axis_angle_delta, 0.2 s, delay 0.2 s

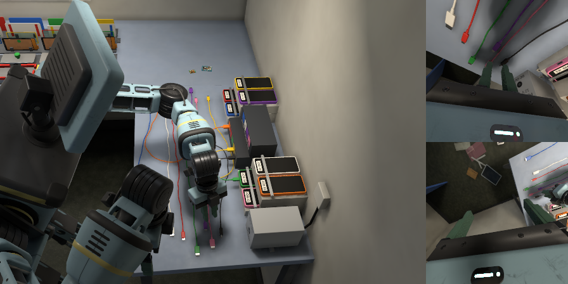R 420 -249 382, 0 0 -100, 0 100 0, 110. L 543 25 80, 14 -21 -97, 83 56 0, 21. Base. Camera 523 -656 1184, 0 67 -74, 100 7 7

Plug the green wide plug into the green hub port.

left position: -2.2 -6.2 -1.8; rotation: -0.01 0.02 -1.00 20.6
base: 0.0 0.0 0.0
